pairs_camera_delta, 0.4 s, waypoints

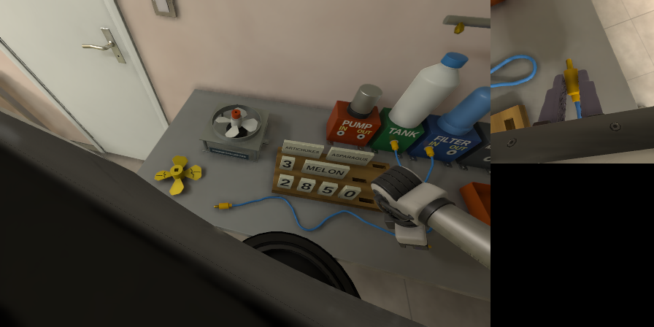R 428 190 477, 60 65 46, -39 74 -55, 16. Base. Camera 558, 0 -58 -81

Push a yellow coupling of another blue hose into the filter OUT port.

position x=+76 y=-50 z=+24 rotation rx=+0.9 ry=-15.2 rz=-21.7 grip=-16 | base forward=+0 left=+0 turn_left=+0.0
